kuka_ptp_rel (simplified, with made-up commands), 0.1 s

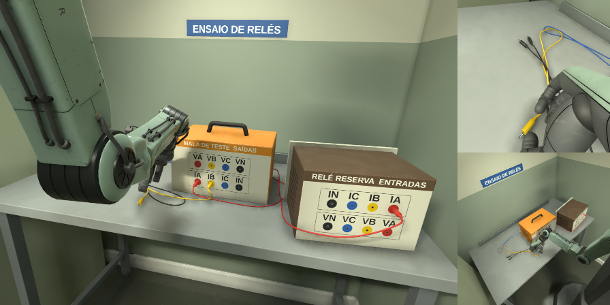R joints -59 11 85 26 -77 -19, 228 487 904, -34 -13 -93, 10 98 -17, 20, tips 22 29 129, 23 84 131, 8 53 90, -13 48 79. Torso joints 814. Base. Camera 173 -282 1271, 39 87 -31, 92 -40 4

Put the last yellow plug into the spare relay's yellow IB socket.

PTP_REL {A1 0.37, A2 2.03, A3 -3.74, A4 2.43, A5 -0.26, A6 -7.28}
GRIP(20.6)
